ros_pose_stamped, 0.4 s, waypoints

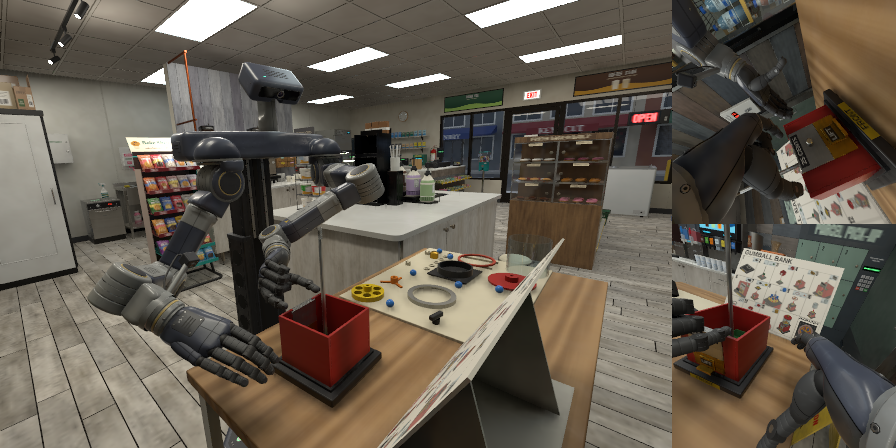R 455 -396 974, 17 50 -85, 96 11 26, 96, tips 15 -33 110, 21 126 110, 4 127 112, -12 127 108, -30 122 87. L 436 -254 1032, 97 7 -24, -7 100 -1, 52, tips 14 -1 124, 14 -92 125, 6 -44 71, -10 -41 62, -22 -40 56. Base. Camera 895 -628 1314, -66 72 -22, 74 67 -4
right_pose: {position: {x: 0.4551, y: -0.3962, z: 0.9742}, orientation: {x: -0.618, y: -0.737, z: -0.255, w: 0.097}}
right_gripper: {position: 0.0960}
right_thumb: {thumb_x: 0.0151, thumb_y: -0.0327, thumb_z: 0.1098}
right_index: {index_x: 0.0209, index_y: 0.1259, index_z: 0.1103}
right_middle: {middle_x: 0.0037, middle_y: 0.1266, middle_z: 0.1116}
right_ring: {ring_x: -0.0123, ring_y: 0.1269, ring_z: 0.1083}
right_little: {little_x: -0.0298, little_y: 0.1217, little_z: 0.0873}
left_pose: {position: {x: 0.4360, y: -0.2543, z: 1.0321}, orientation: {x: -0.032, y: 0.787, z: 0.018, w: 0.616}}
left_gripper: {position: 0.0520}
left_thumb: {thumb_x: 0.0141, thumb_y: -0.0009, thumb_z: 0.1243}
left_index: {index_x: 0.0142, index_y: -0.0919, index_z: 0.1249}
left_middle: {middle_x: 0.0064, middle_y: -0.0440, middle_z: 0.0709}
left_ring: {ring_x: -0.0098, ring_y: -0.0412, ring_z: 0.0615}
left_little: {little_x: -0.0216, little_y: -0.0396, little_z: 0.0560}
base: {forward: 0.0000, left: 0.0000, turn_left: 0.000}

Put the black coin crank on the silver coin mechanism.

right_pose: {position: {x: 0.4550, y: -0.3961, z: 0.9743}, orientation: {x: -0.618, y: -0.738, z: -0.255, w: 0.096}}
right_thumb: {thumb_x: 0.0145, thumb_y: -0.0332, thumb_z: 0.1092}
right_index: {index_x: 0.0210, index_y: 0.1259, index_z: 0.1104}
right_middle: {middle_x: 0.0038, middle_y: 0.1266, middle_z: 0.1115}
right_ring: {ring_x: -0.0122, ring_y: 0.1267, ring_z: 0.1085}
right_little: {little_x: -0.0299, little_y: 0.1224, little_z: 0.0868}
left_pose: {position: {x: 0.4077, y: -0.2562, z: 1.0389}, orientation: {x: -0.032, y: 0.787, z: 0.018, w: 0.616}}
left_gripper: {position: 0.0510}
left_thumb: {thumb_x: 0.0148, thumb_y: -0.0018, thumb_z: 0.1243}
left_index: {index_x: 0.0147, index_y: -0.0920, index_z: 0.1249}
left_middle: {middle_x: 0.0065, middle_y: -0.0433, middle_z: 0.0736}
left_ring: {ring_x: -0.0098, ring_y: -0.0400, ring_z: 0.0652}
left_little: {little_x: -0.0216, little_y: -0.0396, little_z: 0.0587}
base: {forward: 0.0000, left: 0.0001, turn_left: 0.000}
